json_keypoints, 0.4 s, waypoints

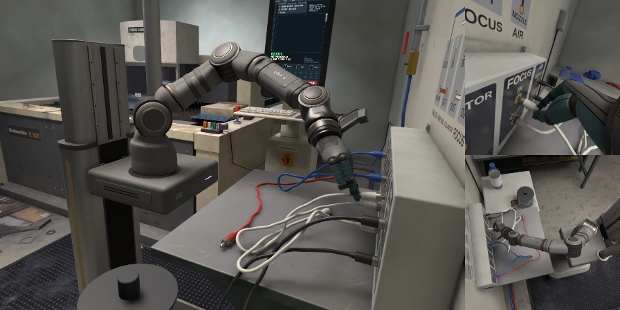R 617 -141 111, 53 -17 -83, 0 -98 19, 0, tips 12 32 105, 13 48 105, 5 37 60. Base. Camera 633 -671 318, -41 87 -28, 90 44 3
{"arm": {"points": [553.5, -121.5, 210.9, 617.0, -131.6, 109.2, 617.0, -151.3, 113.0], "thumb": [12.3, 32.4, 104.6], "index": [13.3, 47.9, 105.3], "middle": [5.4, 36.6, 59.6]}, "base": [0.0, 0.0, 0.000]}

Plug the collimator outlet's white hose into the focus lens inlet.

{"arm": {"points": [557.1, -121.8, 214.6, 620.2, -131.4, 112.5, 620.2, -151.1, 116.3], "thumb": [14.3, 44.4, 100.6], "index": [14.9, 36.6, 101.4], "middle": [5.5, 36.7, 54.2]}, "base": [0.3, 0.0, 0.000]}
